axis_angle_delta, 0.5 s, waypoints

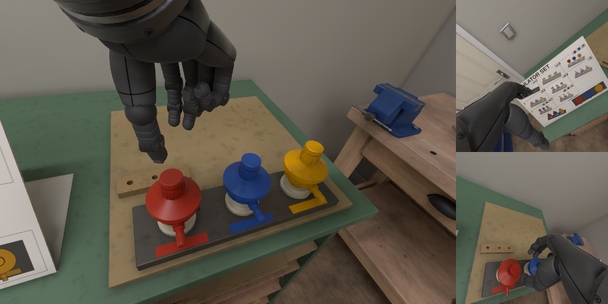R 386 -52 203, 0 0 -100, 84 -55 0, 42, tips 15 18 124, 24 75 125, 6 75 125, -10 40 66, -21 39 60. L 329 402 333, 0 0 -100, -100 0 0, 96, tips 15 12 123, 21 -106 124, 4 -106 125, -13 -107 122, -28 -104 102. Base. Head -22 30. Camera 203 -32 345, 66 -32 -68, -36 -93 9

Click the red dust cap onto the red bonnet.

done
